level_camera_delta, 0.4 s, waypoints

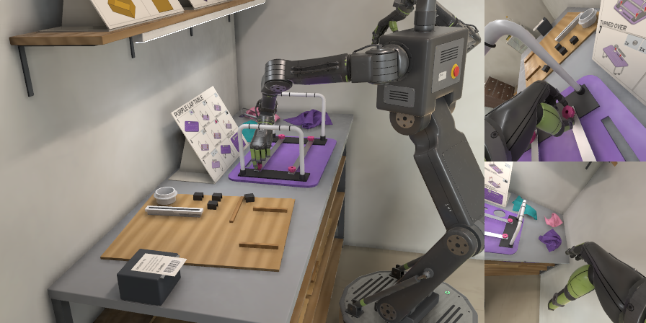R 582 332 2112, 1 100 -1, -70 1 72, 96, tips 15 -12 123, 21 106 124, 4 106 125, -13 107 122, -28 104 102. L 25 700 1752, 0 100 0, 32 0 95, 16, tips 14 -26 124, 15 -68 125, 7 -45 69, -10 -42 62, -21 -40 56. Base. Camera 742, -2 36 93, 100 5 0

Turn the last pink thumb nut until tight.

R500500500500500500500t500500500i500500500r500500500 L500499500501500500484t498485497i502516497m500500499r500500498l500500499 B500500500
